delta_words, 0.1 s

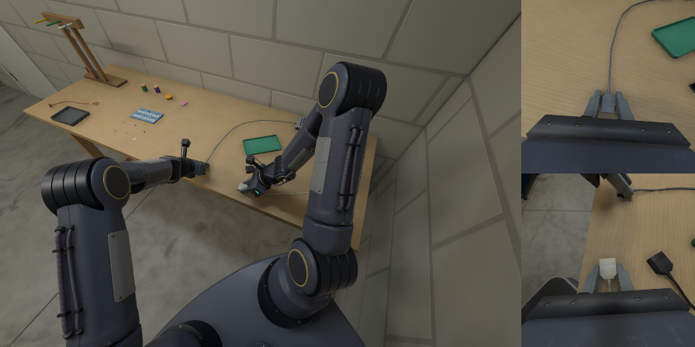R -62 673 436, -62 76 18, 28 0 96, 29. L -245 674 551, 21 72 66, 95 0 -30, 27. Camera 690, 0 80 60, 100 0 0

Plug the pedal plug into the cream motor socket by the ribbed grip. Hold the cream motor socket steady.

R right 0 close 29 L right 0 tipaway 0 close 26
